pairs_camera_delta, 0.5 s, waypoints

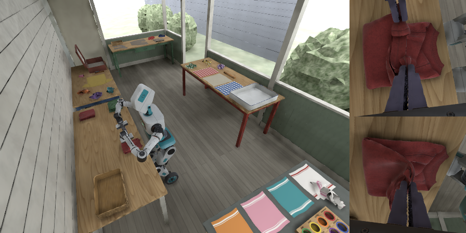R -541 220 1932, 36 89 30, 88 -43 22, 4. L -490 285 1852, 0 45 89, 88 -43 21, 3. Base. Camera 1506, -5 -77 -64

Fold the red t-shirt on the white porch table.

R: position x=+52 y=+16 z=+46 rotation rx=+1.2 ry=+1.2 rz=-1.5 grip=-2 | L: position x=+52 y=+16 z=+46 rotation rx=+0.9 ry=+1.1 rz=-1.6 grip=-2
